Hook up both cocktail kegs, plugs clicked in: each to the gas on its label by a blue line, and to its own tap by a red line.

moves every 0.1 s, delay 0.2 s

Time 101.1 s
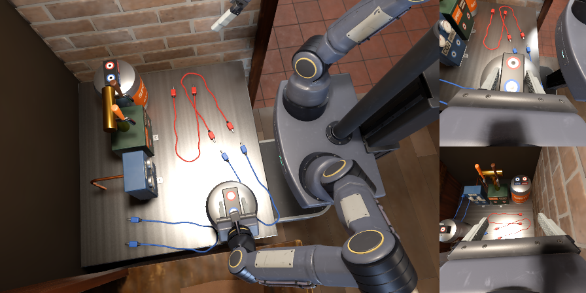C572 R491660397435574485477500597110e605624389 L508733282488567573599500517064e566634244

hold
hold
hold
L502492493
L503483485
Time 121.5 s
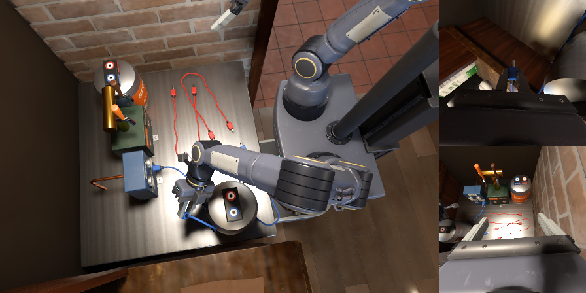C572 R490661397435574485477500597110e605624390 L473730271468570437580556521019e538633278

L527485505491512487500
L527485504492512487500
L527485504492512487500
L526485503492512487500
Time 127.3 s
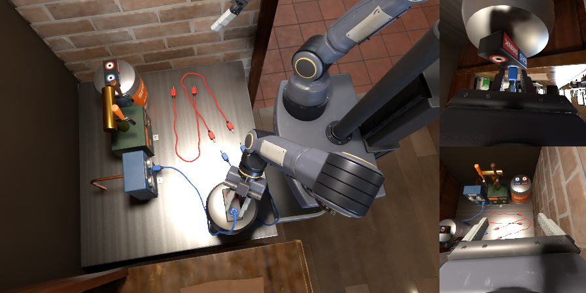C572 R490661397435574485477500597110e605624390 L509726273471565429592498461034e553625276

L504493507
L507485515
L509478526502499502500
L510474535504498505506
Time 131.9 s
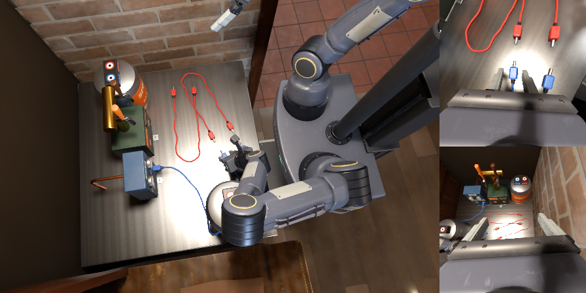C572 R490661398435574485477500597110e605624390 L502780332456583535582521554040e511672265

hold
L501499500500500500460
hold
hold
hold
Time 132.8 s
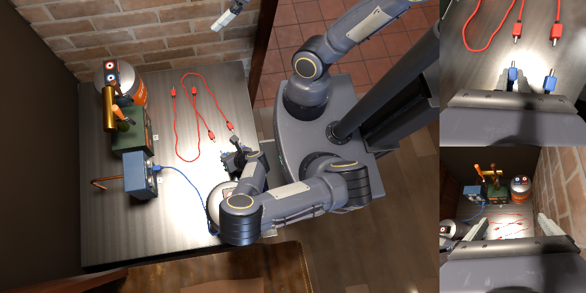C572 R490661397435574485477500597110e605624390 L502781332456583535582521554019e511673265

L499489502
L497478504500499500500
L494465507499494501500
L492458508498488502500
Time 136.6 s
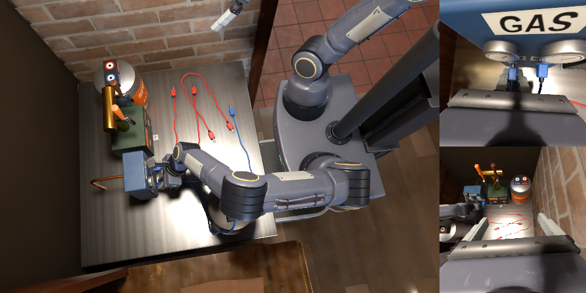C572 R490661397435574485477500597110e605624390 L444768301451583474484521596019e512663277

L495498499
L492498499
L489498498
L489498498
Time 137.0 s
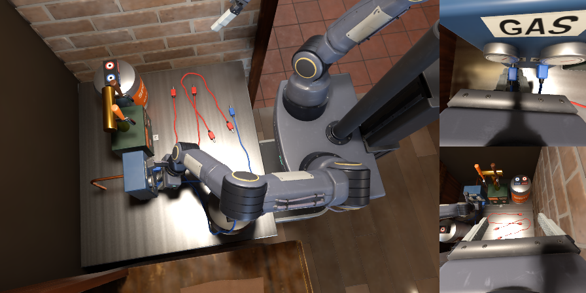C572 R490661398435574485477500597110e605624390 L443768301451583474484521596019e512664277

hold
hold
L494498499
hold
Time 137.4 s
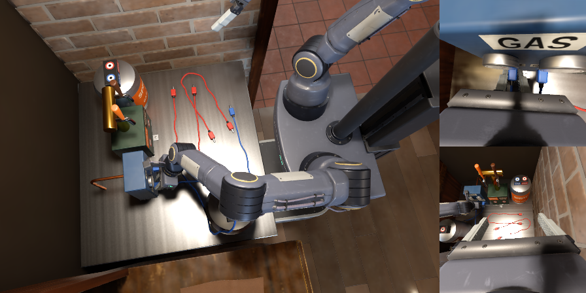C572 R491661398435574485477500597110e605624390 L442768300452584474484521596019e511665276

L495498499
L497498500
L500498500
L502498500
L502498501
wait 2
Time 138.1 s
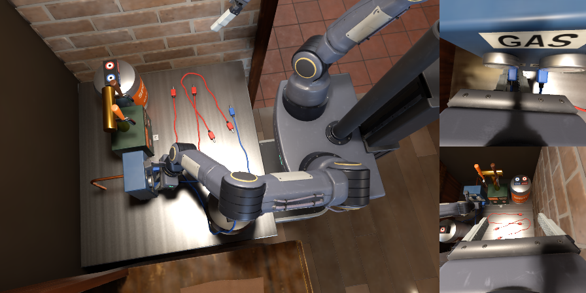C572 R490661397435574485477500597110e605624390 L442768300451583474484521596019e511665277

L501498500500500500515
L500499500
hold
hold
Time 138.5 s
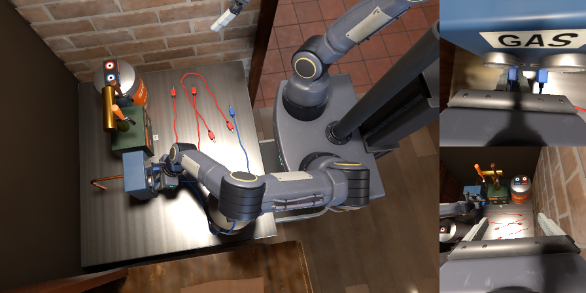C572 R490661397435574485477500597110e605624389 L442768300451583474484521596019e511664277

hold
hold
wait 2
L506491502
L512481506500501500500
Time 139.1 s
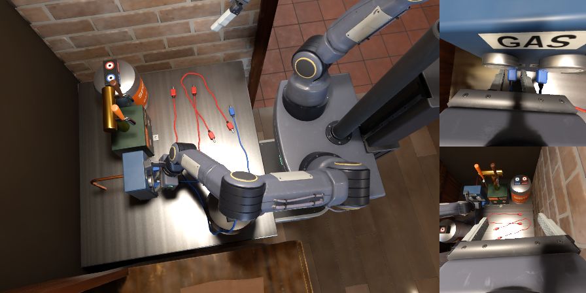C572 R490661398435574485477500597110e605624390 L441768300451583474484521596034e511665277

L519474516500505501500
L524472526501510502506
L525477534502515503500
L523484536503517504500
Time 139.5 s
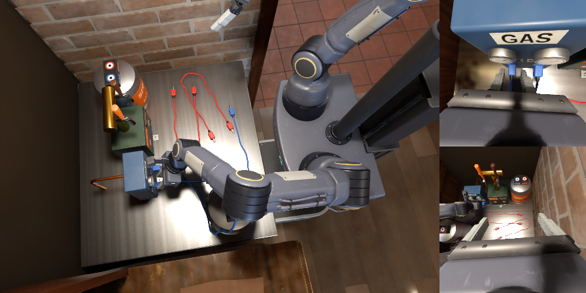C572 R490661397435574485477500597110e605624390 L446762303449583475486521597034e514659277

L522490537503518504500
L521492537503519503500
L520494538503519503500
L518496539504519503500
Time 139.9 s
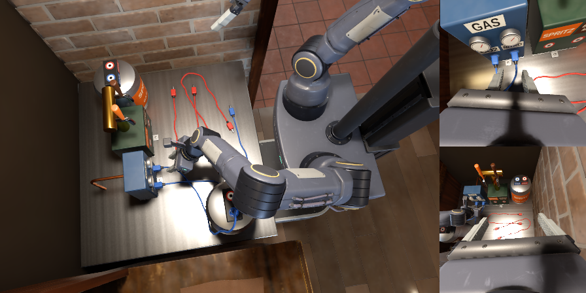C572 R490661398435574485477500597110e605624390 L455754318441580491508517598040e519651277

L517497539504519503500
L516499538504519503500
L515500538504520503500
L514500538504520502500
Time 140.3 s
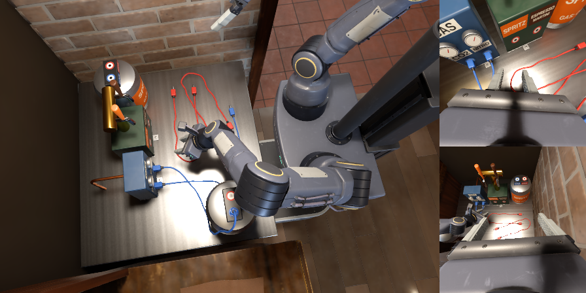C572 R490661398435574485477500597110e605624390 L462753334438578511534514593040e520650278

L512501536504519501500
L512502537504519501500
L510503535504519501500
L509503535504519501500
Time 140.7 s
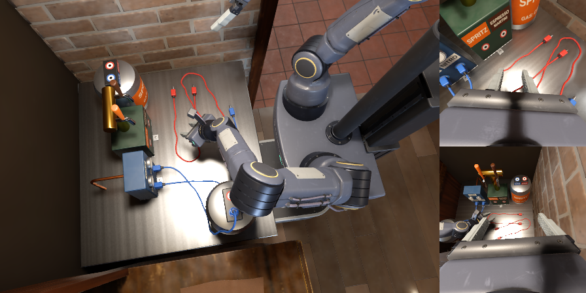C572 R490661398435574485477500597110e605624390 L468753352443574535562510578040e517654279

L508504535504520501500
L507505535504519500500
L505507534504519499500
L504508534504520499500
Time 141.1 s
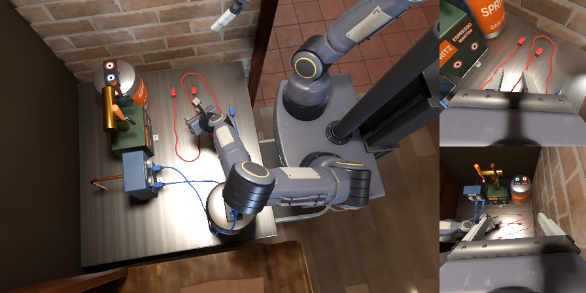C572 R490661398435574485477500597110e605624390 L471755365453572552579507561040e514659281

L503509533503520499500
L503510533503519499500
L501513532503519499500
L500517532503518498500
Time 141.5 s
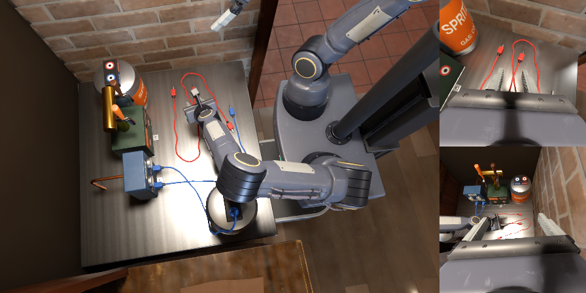C572 R490661398435574485477500597110e605624390 L473759380471569566593503537040e510664289

L499519529502513498500
L498521525501507499500
L498520518501503500500
L499516511
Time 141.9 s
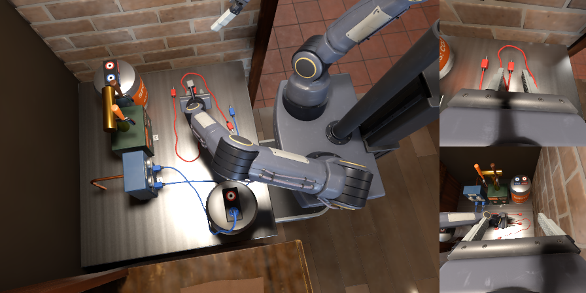C572 R490661398435574485477500597110e605624390 L472765393490567573599500513040e507672302

L499510505
hold
hold
hold
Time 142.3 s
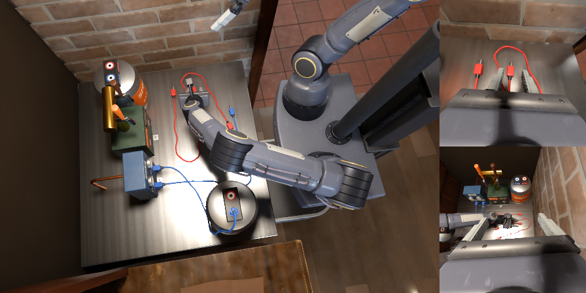C572 R490661398435574485477500597110e605624390 L471773399492567574599500510040e506680307

hold
hold
hold
L501498499
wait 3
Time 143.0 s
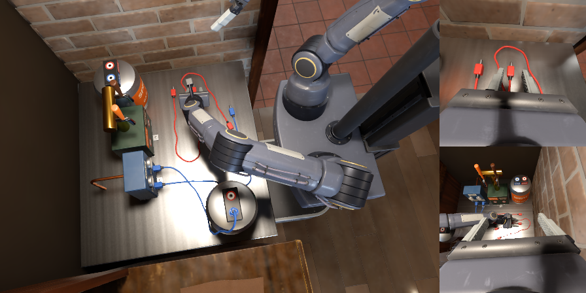C572 R490661398435574485477500597110e605624390 L471773399492567574599500511040e506680307

L498505503499500500500
L496512507499499500500
L496517509499499500500
L498518508
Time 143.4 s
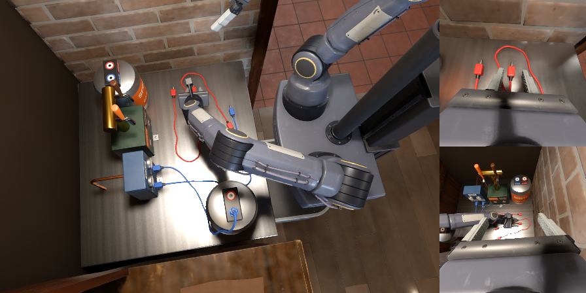C572 R490661398435574485477500597110e605624390 L470774400492567573599500511040e506680308

L500515506
L501511504
L501506502
hold
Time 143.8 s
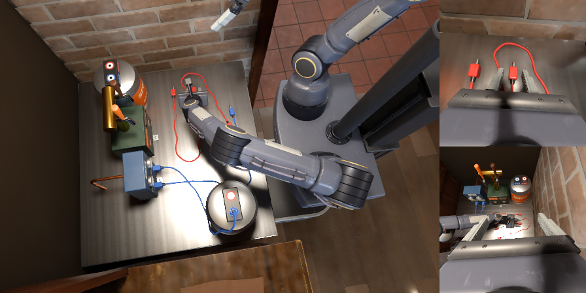C572 R490661398435574485477500597110e605624390 L469781403492568573599500511040e506687313

hold
L501499499499500500460
hold
hold
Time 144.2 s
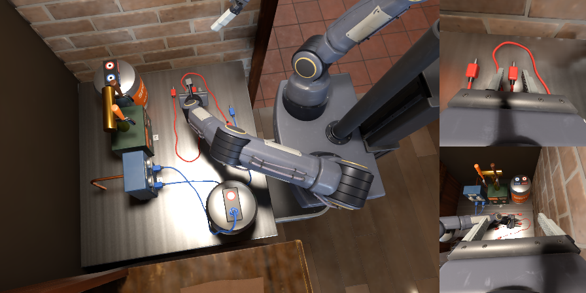C572 R490661398435574485477500597110e605624390 L469782404492568573599500512040e505689313

hold
hold
hold
hold
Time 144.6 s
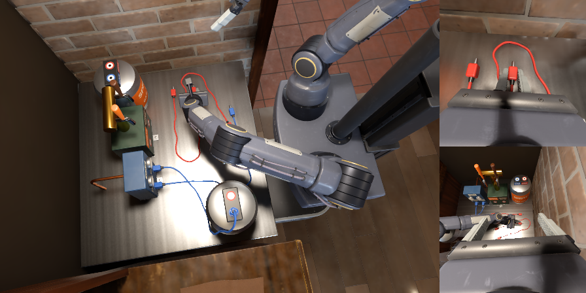C572 R490661398435574485477500597110e605624390 L469782404492569572599500512019e506688314

hold
L498489498
L495480495500498500500
L492476489499493499500
L493479482499487498500
L493483479499483498500
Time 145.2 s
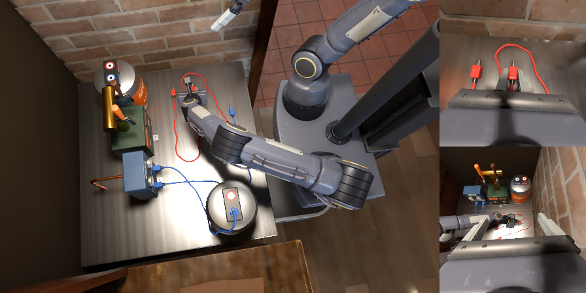C572 R490661398435574485477500597110e605624390 L468779403491568572599500512019e506685314

L494489478499481498500
L495493478498481498500
L495494477498481499500
L495495478498481499500
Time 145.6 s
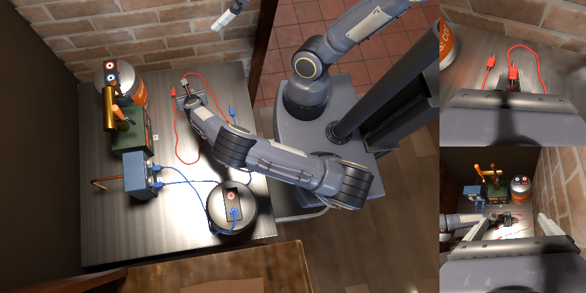C572 R490661398435574485477500597110e605624390 L465772395477570568594497534019e507675308

L495497477498480499500
L495498477498481499500
L495498476498481500500
L494498475498480500500
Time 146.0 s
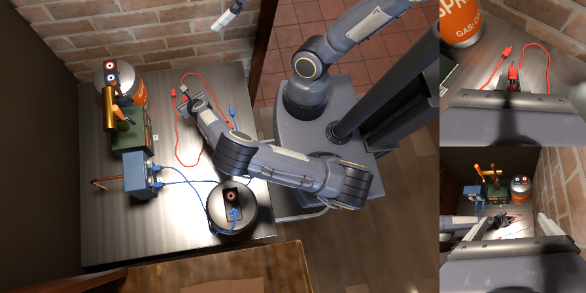C572 R490661398435574485477500597110e605624390 L462770386461572557580497559019e508672302

L495500475498481501500
L494500475499481501500e500499498
L494500475499481501500
L494501476499481502500
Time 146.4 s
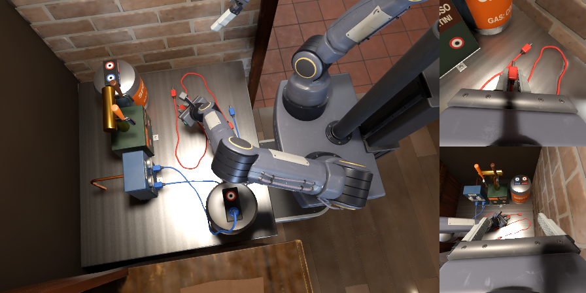C572 R490661398435574485477500597110e605624390 L460770376447574542561499579019e507671298

L494502475499481502500
L493502474499481502500
L492501473500480503500
L492501474500480503500
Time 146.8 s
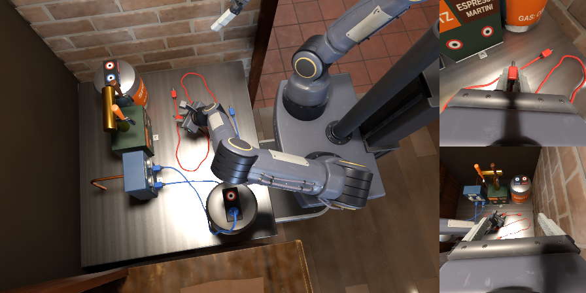C572 R490661398435574485477500597110e605624390 L457771364435573522534501594019e507672298

L492501475500481503500
L490500475500481503500
L489499474501482504500
L486495475501485503500
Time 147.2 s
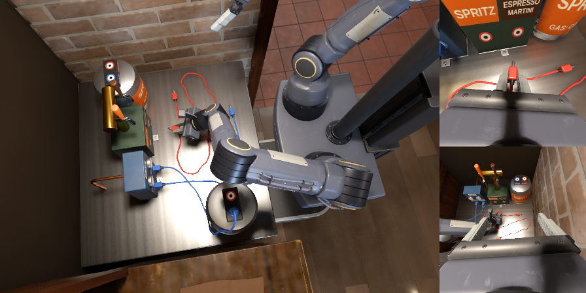C572 R490661398435574485477500597110e605624390 L453771353429570503506502600019e506674299

L484492477501488502500
L483491485501493501500
L484494492
L490497497
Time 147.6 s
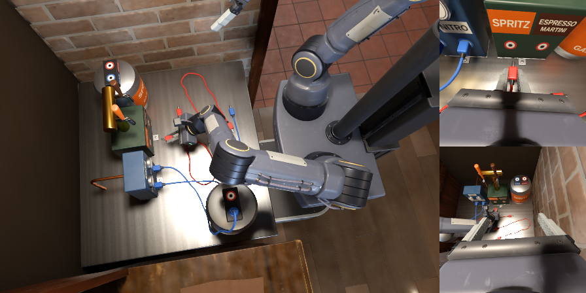C572 R490661398435574485477500597110e605624390 L447770345427567490487501599019e506674298

hold
hold
hold
hold
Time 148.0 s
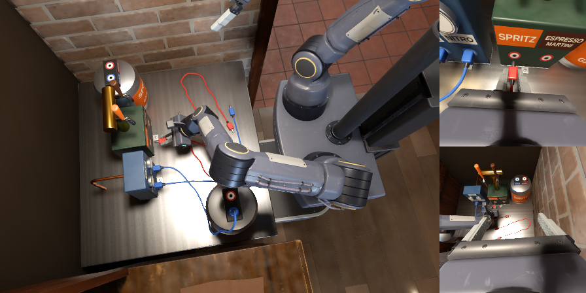C572 R490661398435574485477500597110e605624390 L443769343427567489485500599019e506675297

L496499500500499500500
L492499500500498500500
L491499500
L493499499
L494499498
